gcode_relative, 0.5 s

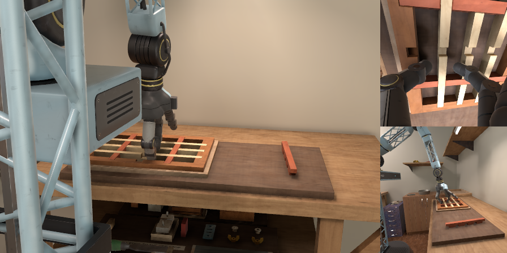R 673 47 901, 17 3 -98, 98 13 18, 38, tips 0 -33 176, 30 122 160, 0 28 178, -30 122 159. Base. Camera -465 -375 1308, 93 26 -27, 28 -96 1

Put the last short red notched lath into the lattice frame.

G91 G1 X15.2 Y-58.5 Z19.4 A0.0 B0.0 C-14.4 S38.2
M100 (thumb) 0.0 6.4 -0.9
M100 (index) 0.0 0.8 -1.2
M100 (ring) 0.0 1.6 -2.0
